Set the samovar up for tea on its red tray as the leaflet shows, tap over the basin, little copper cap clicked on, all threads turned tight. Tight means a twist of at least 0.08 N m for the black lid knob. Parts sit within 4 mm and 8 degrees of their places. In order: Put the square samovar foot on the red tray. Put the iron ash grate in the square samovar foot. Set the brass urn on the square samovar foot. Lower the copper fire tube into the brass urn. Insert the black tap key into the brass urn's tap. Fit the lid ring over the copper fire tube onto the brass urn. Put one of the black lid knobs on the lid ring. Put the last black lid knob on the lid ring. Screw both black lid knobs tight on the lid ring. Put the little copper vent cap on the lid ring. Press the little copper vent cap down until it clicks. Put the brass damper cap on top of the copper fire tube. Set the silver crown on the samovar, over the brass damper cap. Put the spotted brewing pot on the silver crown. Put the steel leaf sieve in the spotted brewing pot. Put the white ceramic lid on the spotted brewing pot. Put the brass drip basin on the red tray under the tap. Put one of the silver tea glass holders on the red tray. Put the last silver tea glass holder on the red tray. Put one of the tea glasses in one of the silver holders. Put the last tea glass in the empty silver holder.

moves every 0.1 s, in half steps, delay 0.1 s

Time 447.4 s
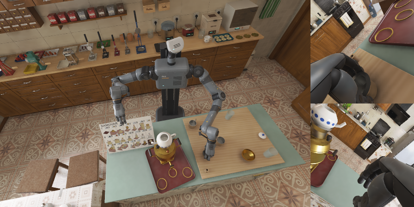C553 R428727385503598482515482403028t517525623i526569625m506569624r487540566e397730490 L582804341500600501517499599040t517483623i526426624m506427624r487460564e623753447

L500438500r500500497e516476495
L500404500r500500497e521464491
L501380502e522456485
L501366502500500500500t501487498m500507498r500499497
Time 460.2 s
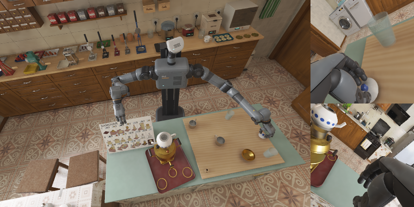C553 R428727385503598482515482403028t517525623i526569625m506569624r487540566e397730490 L710802377500600500435500576024t516474623i525433625m506433625r487460567e640743467

Lt500497500i500503500m500503500
L500502500t500495500i500505500m500505500
L500504500m500505500
Lt500496500i500505500m500505500
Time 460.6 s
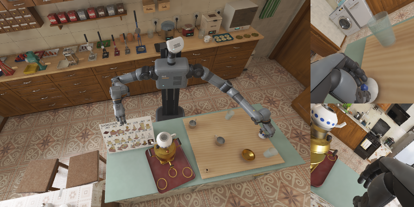C553 R428727385503598482515482403028t517525623i526569625m506569624r487540566e397730490 L710802377500600500435500576018t516471623i525436625m506437625r487460567e640743467

Lt500496500i500505500m500505500
Lt500496500i500505500m500506500
Lt500501500i499506500m500506500
Li499506500m500501499
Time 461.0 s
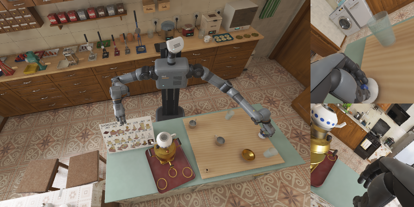C553 R428727385503598482515482403028t517525623i526569625m506569624r487540566e397730490 L710802377500600500435500576010t516468624i525441625m506441626r487460567e640743466

hold
Lt501490498i500502499m500504498r500500499
Lt502485497i500503498m500507498r500500497
L500498500t501489498i500501499m500505499
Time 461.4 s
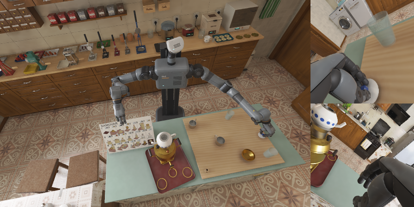C553 R428727385503598482515482403028t517525623i526569625m506569624r487540566e397730490 L710802377500600500435500576009t516469624i524444625m506443625r487460566e640743466

L500490500t501490497i500504498m500505498r500500497
L500468500t501489497i500505498m500507497r500500497
L492444499i500506498r500500497
L459426494500506500500r500500497e522478541
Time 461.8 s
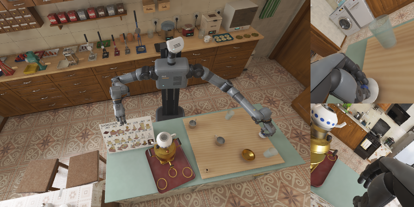C553 R428727384503598482515482403028t517525623i526569625m506569624r487540566e397730490 L710798377500600500435500576007t517467624i524443625m506443625r487460562e641743467

L424420489500514500500t500489497r500500497
L395428484500520500500t500488496
L383438481500522500500t500486495m500508496r500499498
L379446479501522502500t501485495i499507497m500509496r500499498
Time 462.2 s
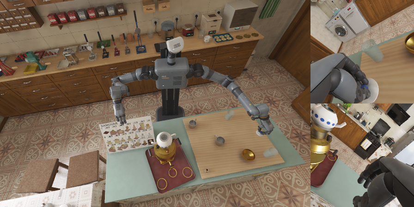C553 R428727385503598482515482403028t517525623i526569625m506569624r487540566e397730490 L692783374501600500444501583007t517467624i524444625m506443625r487460559e645739478

L377446478501524502500t501484495
L376444479500524503500r500499499
L376442479500524503500m500510495e505486496
L377444481501524502500e504484486
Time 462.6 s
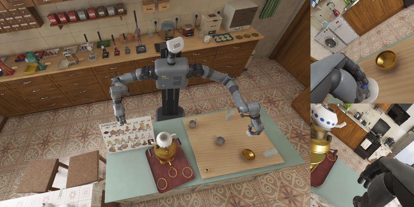C553 R428727385503598482515482403028t517525623i526569625m506569624r487540566e397730490 L666771370501600500458500591006t517466623i524444624m506443625r487458557e646738481

L376444479501522502500e503486478
L376444479500522503500
L377444478498524501500
L379444479500524500500
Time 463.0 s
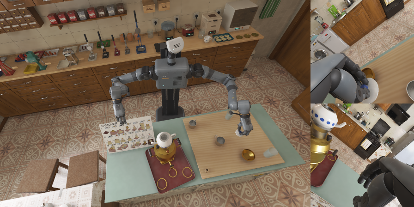C553 R428727385503598482515482403028t517525623i526569625m506569624r487540566e397730490 L639759366500600500474500597006t517466623i524444624m506443625r487458557e647735477

L377444481501522502500
L379444479501522502500
L379446479501524502500t500485495r500499499
L379446479498524501500
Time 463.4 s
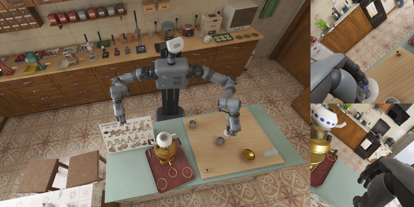C553 R428727385503598482515482403028t517525623i526569625m506569624r487540566e397730490 L612747361501600501491499600006t517466623i524444624m506443625r487458557e644732465

L377444481498522501500
L377444481501522502500
L377444481501524502500
L379446479498524501500
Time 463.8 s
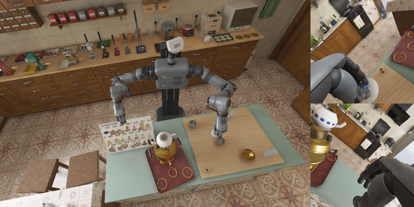C553 R428727385503598482515482403028t517525623i526569625m506569624r487540566e397730490 L586735357501600501509499600006t517466623i524444624m506443625r486457556e637729448

L380446481498522501500
L380444481498522501500
L378444482498522501500
L378446482500522500500
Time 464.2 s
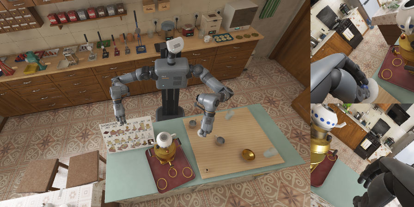C553 R428727385503598482515482403028t517525623i526569625m506569624r487540566e397730490 L559723352501600500526500597006t517466623i524444624m506443625r486457556e623724430

L377446481500524500500
L377444481500524503500
L380444481500522503500
L380446481498522501500
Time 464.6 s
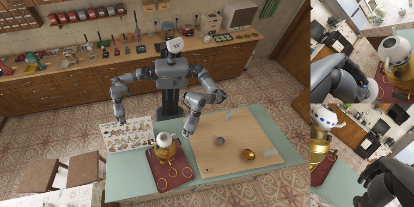C553 R428727384503598482515482403028t517525623i526569625m506569624r487540566e397730490 L532711348500600501542499591006t517466623i524444624m506443625r486457556e604715417

L378448482498522501500
L381454482498522501500
L391466482498520501500
L429502488498514501500
